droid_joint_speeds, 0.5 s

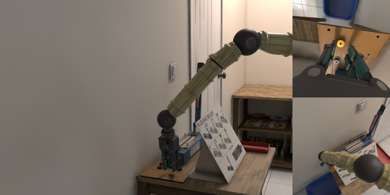R joints 102 11 -5 59 -4 -47 132, 895 -432 54, -10 -8 -99, 63 -78 0, 34. Torso joints 758. Base. Camera 1432 1054 691, -27 -94 -19, -96 28 -3

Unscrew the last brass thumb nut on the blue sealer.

[0.31, 0.24, -0.12, 0.33, 0.09, 0.12, 0.25, 0.69, 0.000, 0.000, 0.000, 0.000]
